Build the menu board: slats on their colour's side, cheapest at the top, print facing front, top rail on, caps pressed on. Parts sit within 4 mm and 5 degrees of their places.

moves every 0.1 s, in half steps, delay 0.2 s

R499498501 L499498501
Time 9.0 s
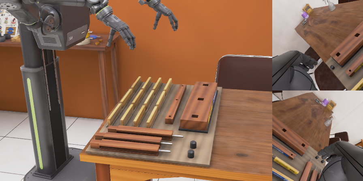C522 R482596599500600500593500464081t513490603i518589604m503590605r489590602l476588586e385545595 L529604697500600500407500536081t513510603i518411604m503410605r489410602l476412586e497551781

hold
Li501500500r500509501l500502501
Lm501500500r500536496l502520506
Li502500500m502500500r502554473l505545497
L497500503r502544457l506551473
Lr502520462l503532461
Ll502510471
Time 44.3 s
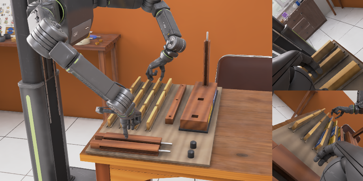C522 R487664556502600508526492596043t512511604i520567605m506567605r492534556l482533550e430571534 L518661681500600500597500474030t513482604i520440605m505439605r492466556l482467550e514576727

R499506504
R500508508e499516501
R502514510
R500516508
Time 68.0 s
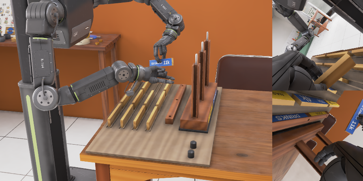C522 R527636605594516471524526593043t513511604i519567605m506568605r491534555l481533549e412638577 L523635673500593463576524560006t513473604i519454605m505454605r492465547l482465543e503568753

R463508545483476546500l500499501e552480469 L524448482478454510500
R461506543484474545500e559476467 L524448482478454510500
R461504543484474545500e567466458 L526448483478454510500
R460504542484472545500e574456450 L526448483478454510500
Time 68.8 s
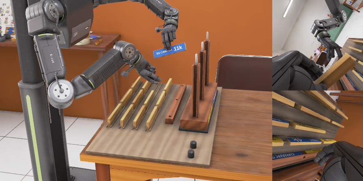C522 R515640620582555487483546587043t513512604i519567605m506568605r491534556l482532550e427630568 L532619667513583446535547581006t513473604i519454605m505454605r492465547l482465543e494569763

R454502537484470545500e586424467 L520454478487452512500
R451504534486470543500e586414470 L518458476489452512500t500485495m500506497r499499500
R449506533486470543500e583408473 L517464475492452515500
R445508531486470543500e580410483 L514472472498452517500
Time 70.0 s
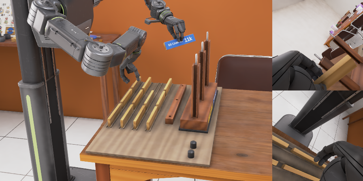C522 R489644635532595499418528550043t513512604i519567605m506568605r491534556l482532550e463596560 L542608655531588463459548578006t512472604i519454605m505453605r491464547l482465543e498551756

R432506520498468541500e542464537 L530494478514454515500e533488441
R440504516498474536500e536468535 L531490477511452515500t502485495m499507497e534502444
R451502513499478528500e529472531 L531486477508452515500e531502442
R468500509500486518500e518482522 L533480475504450514500e529494435
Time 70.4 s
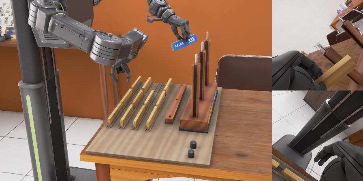C522 R478646639510600500406509533043t513512604i519567605m506568605r491534556l482532550e470589565 L547608653530593479436536568006t512472604i519454605m505453605r491464547l482465543e503545747

R483500504e511490512 L532476473501450511500
L531474471496450510500
L532472470495452509500
L549478469493460507500
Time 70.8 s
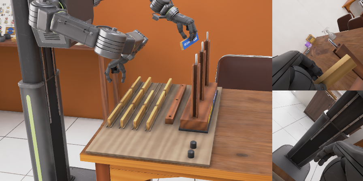C522 R473646640500600500403500526043t513512604i519567605m506568605r491534556l482532550e473586569 L553605649527596489418529549006t512472604i519454605m504453605r491464547l482465543e508544737

L566484468496470504500e517498432
L575494470497482503500e516504440
L569498476
L549500484
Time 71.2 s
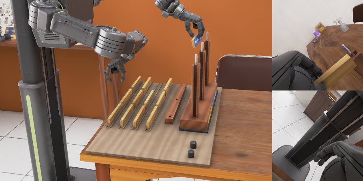C522 R472646640500600500403499526043t513512604i519567605m506568605r491534556l482532550e474585569 L561602644525596492408526530006t512472604i519454605m504453605r491464547l482465543e511543727

L525500493
hold
hold
hold
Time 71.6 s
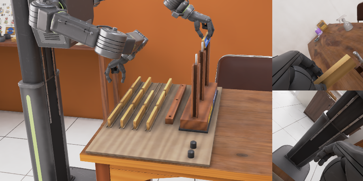C522 R473646640500600500403499526043t513512604i519567605m506568605r491534556l482532550e474585569 L569602642525597492407526527006t512472604i519454605m504453605r491464547l482465543e512544721

hold
hold
hold
R496500499
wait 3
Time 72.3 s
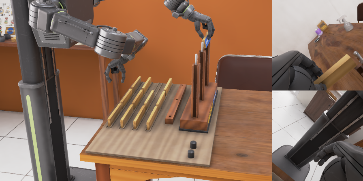C522 R472646640500600500403499526043t513512604i519567605m506568605r491534556l482532550e474585569 L569602642525597492407526527006t512472604i519454605m504453605r491464547l482465543e512544721

L494504498500498500500
L493510496500496500500
L490514496
L490512499
L489508501
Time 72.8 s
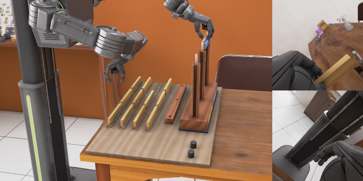C522 R472646640500600500403499526043t513512604i519567605m506568605r491534556l482532550e473585569 L568603642525597492407526526006t512472604i519454605m504453605r491464547l482465543e512544721

L486504504
L485504505
L485504505
L490506502502500507500
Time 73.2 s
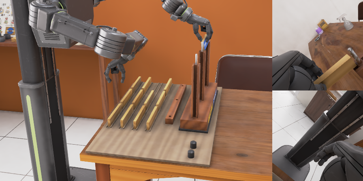C522 R472646640500600500403499526043t513512604i519567605m506568605r491534556l482532550e473585569 L567605642525597493407526526006t512472604i519454605m504453605r491464547l482465543e513545721

L497508500505500515500t503486495
L507512495509500526500
L512518495510500533500e505500464
L512528495509500532500e506506463
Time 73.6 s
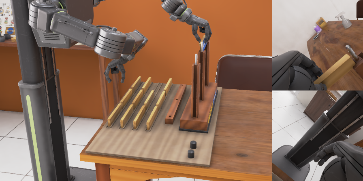C522 R472646640500600500403499526043t513512604i519567605m506568605r491534556l482532550e473585569 L566606642521598494406521526006t512473604i519454605m504454605r491464547l482465543e513545721

L510540495507500528500
L504564498
L501588499
L499610499
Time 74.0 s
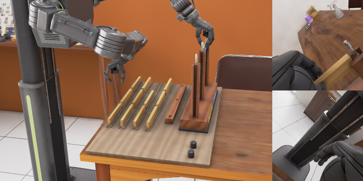C522 R472646640500600500403499526043t513512604i519567605m506568605r491534556l482532550e473585569 L567612642504600499404504526006t513473604i519454605m504454605r491464547l482465543e514546716

L497624500e514568475
L497630500e512572471
L496632502e510574468
L496630502
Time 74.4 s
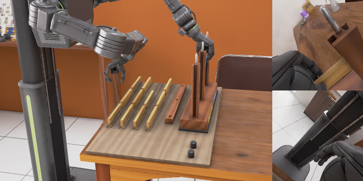C522 R472646640500600500403500526043t513512604i519567605m506568605r491534556l482532550e473585569 L568629641501600500404501526006t513473604i519454605m504454605r491464547l482465543e516554713

L496624502
L497602500
L497576500
L497546500
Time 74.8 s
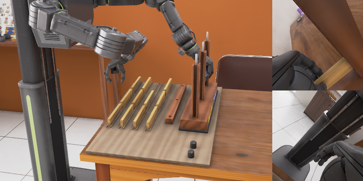C522 R472646640500600500403500526043t513512604i519567605m506568605r491534556l482532550e474586569 L568649642501600500404501526006t513473604i519454605m504454605r491464547l482465543e517566709

hold
hold
hold
hold
